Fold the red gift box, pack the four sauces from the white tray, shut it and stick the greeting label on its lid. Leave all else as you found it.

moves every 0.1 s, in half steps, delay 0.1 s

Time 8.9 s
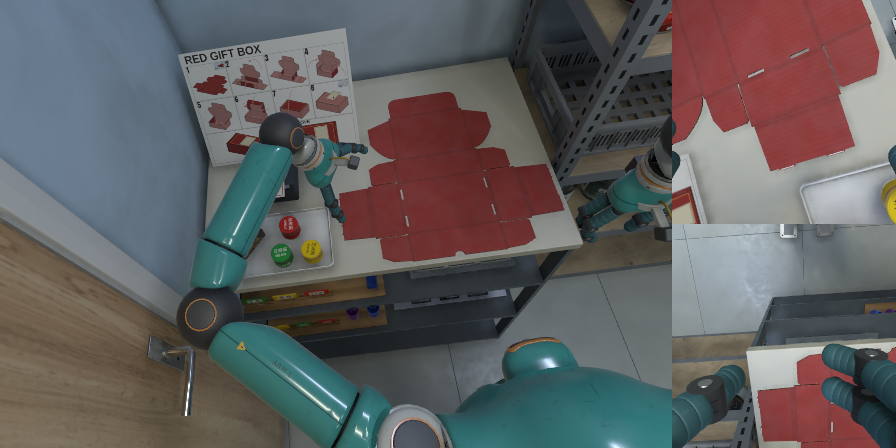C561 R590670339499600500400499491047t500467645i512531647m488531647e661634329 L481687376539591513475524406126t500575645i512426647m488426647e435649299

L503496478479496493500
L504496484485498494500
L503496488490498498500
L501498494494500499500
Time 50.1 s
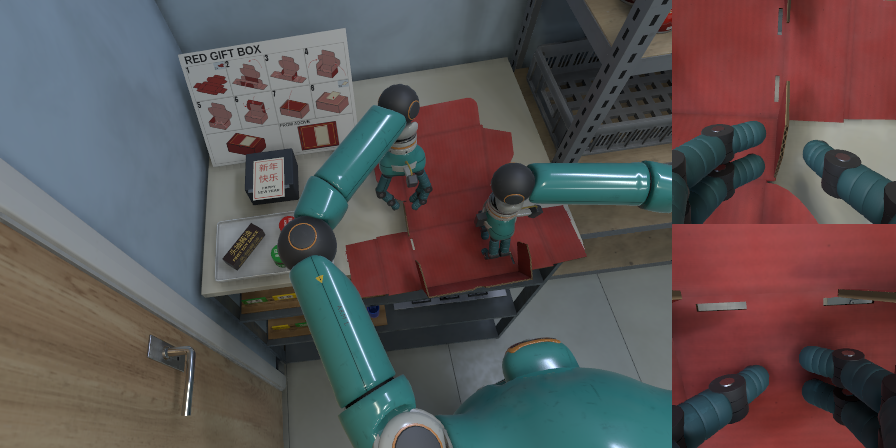C561 R556728362500600500516500401019t500482644i512517645m488519645e628666346 L509707374504596473401499484019t500518645i512482646m488482646e467656328

L503548488t500497501
L500540490t500496500i500504500m500504500
L499528494t500496500i500504500m500504500
L500516498t500495500i500504500m500504500
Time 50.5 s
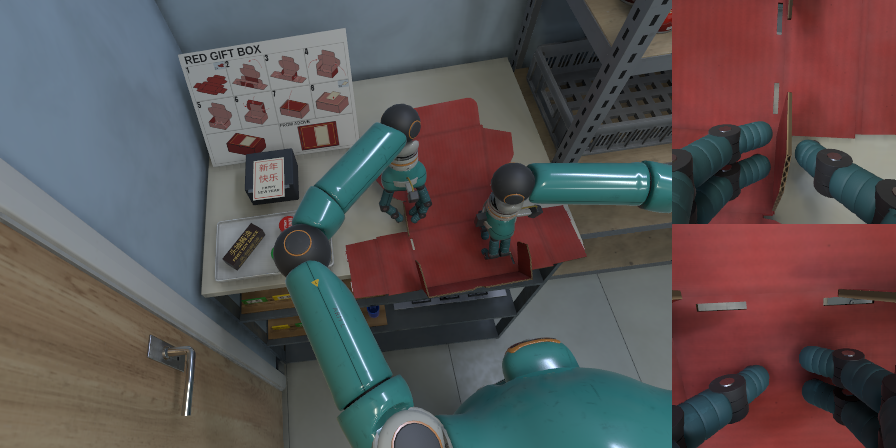C561 R556728362500600500516500401019t500482644i512517645m488519645e628666346 L510715372504596473401499484012t500514645i512486646m488485646e464660327

L500510500t500496500i500504500m500504500
Lt500496500i500504500m500504500
L500504502t500496500i500504500m500504500
Lt500496500i500504500m500504500
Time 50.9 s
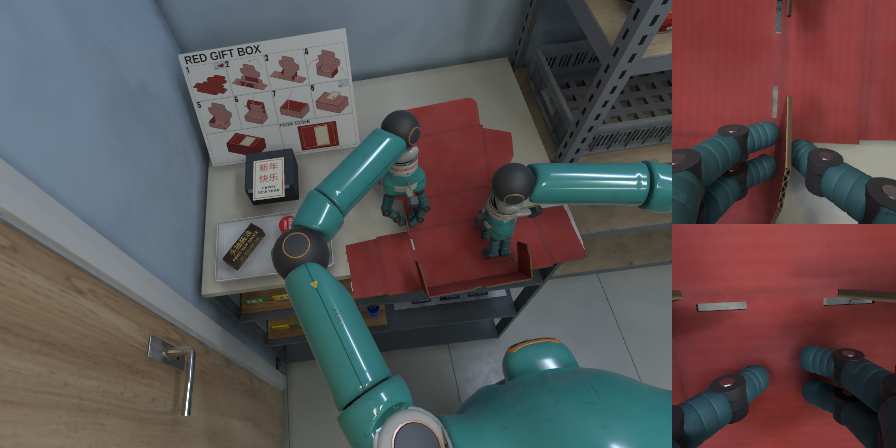C561 R556728362500600500516500401019t500482644i512517645m488519645e628666346 L510716372504596473401500484002t500510645i512490646m488489646e464661327

L500502500t500501500i500504500m500499500
L502504492506500501500t500498499i500501499m500502499
L504506484512500501500t500491496i500505497m500507497
L506508475520498503500t500485493i500508496m500511496e462488477
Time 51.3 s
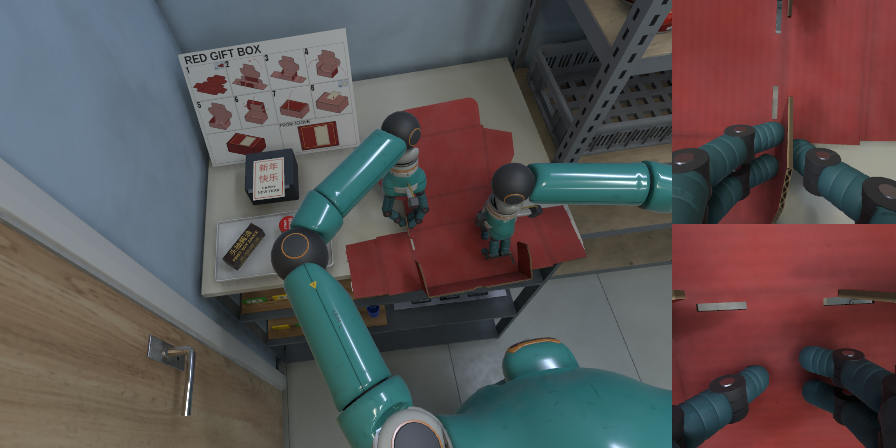C561 R556728362500600500516500401019t500482644i512517645m488519645e628666346 L510717370503597476401499485001t500509645i512493646m488490646e461661325

L507510469526496504500t500484492i500511495m500512495
L512516466528490505500
L516520469528480505500
L518520478526466504500t500486493i500512495
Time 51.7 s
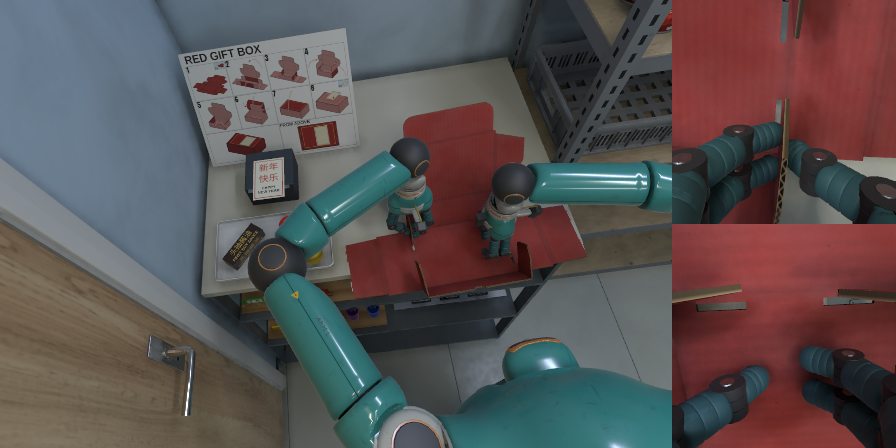C561 R556728362500600500516500401019t500482644i512517645m488519645e628666346 L512719364501600497402500479000t500507645i512492646m488492646e453659319

L520518486524456504500
L520516494518450500500
L518514502513448497500
L511520505507464496500
